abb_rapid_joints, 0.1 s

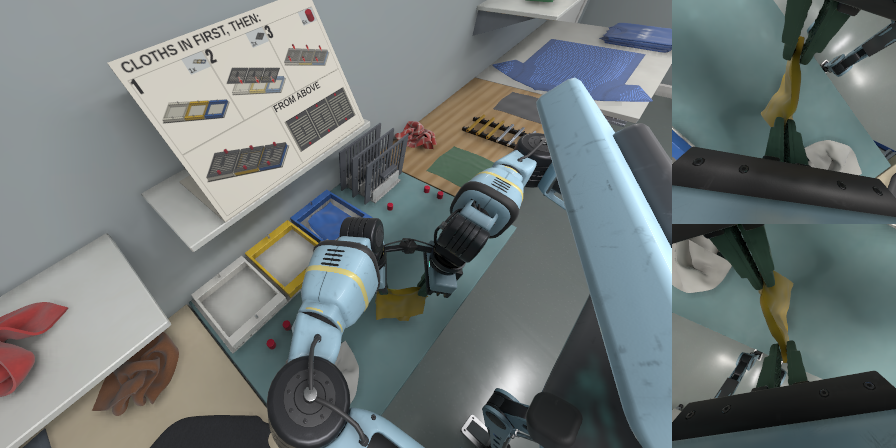R joints 115 26 -88 120 81 -85 57, 412 -33 156, 17 13 -98, 61 -79 0, 10. L joints 124 17 -102 86 113 -80 -77, 484 28 155, -19 -12 -97, -61 79 2, 4. Torso joints 431. Base. Camera 279 320 821, 50 -42 -76, -72 -69 -9
T_ROB_R: MoveAbsJ [114.6,25.7,-88.2,120.0,80.9,-84.6,57.2], vmax, fine, tool0;
T_ROB_R: g_MoveTo 9.9;
T_ROB_L: MoveAbsJ [124.0,17.4,-102.0,86.4,113.4,-79.8,-77.1], vmax, fine, tool0;
T_ROB_L: g_MoveTo 3.6;
Set_torso [431.2];
Set_base [0.0,0.0,0.0];

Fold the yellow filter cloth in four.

T_ROB_R: MoveAbsJ [114.1,27.0,-87.8,119.4,81.8,-83.4,48.3], vmax, fine, tool0;
T_ROB_R: g_MoveTo 6.0;
T_ROB_L: MoveAbsJ [124.4,19.6,-102.3,89.9,112.7,-77.4,-68.7], vmax, fine, tool0;
T_ROB_L: g_MoveTo 0.0;
Set_base [0.1,0.0,0.0];
